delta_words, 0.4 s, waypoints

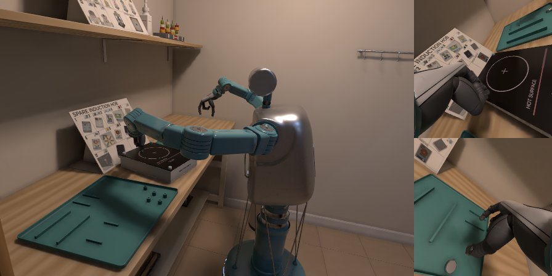R 17 357 1547, 0 100 0, -89 0 46, 44, tips 18 1 124, 24 84 125, 5 34 76. L -268 419 1012, 7 98 16, 44 11 -89, 0, tips 21 -44 80, 17 -46 124, 6 -44 75. Base. Camera 529, 2 32 95, 100 -6 0

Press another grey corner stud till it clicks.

R right 0 tipaway 0 close 1t500500500m500500500 L left 79 away 44 ccw 16 tipleft 1t500500500i499499501m500500501 B500500500
